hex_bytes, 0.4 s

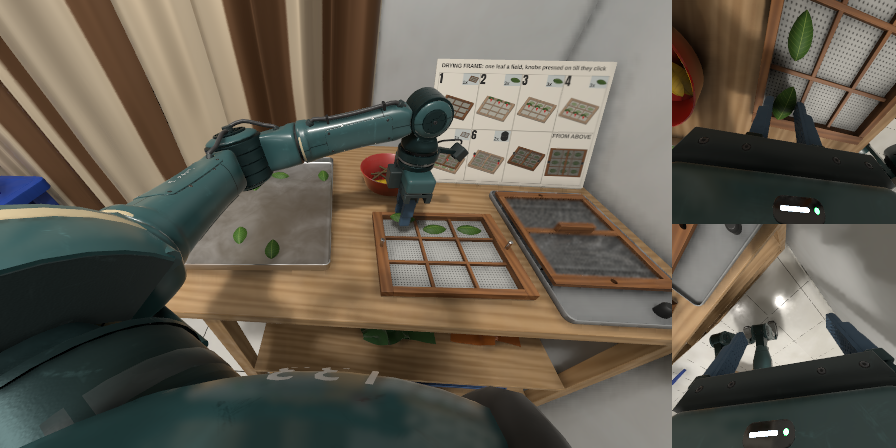R 511 278 58, 0 100 0, 85 0 -53, 110. L 141 357 399, 0 100 0, 2 0 -100, 29. Base. Head 32 44. Camera 407, 0 70 72, 100 0 0

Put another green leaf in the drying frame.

8008008008008008000007FB7F18E5800800800BF9800800800800800
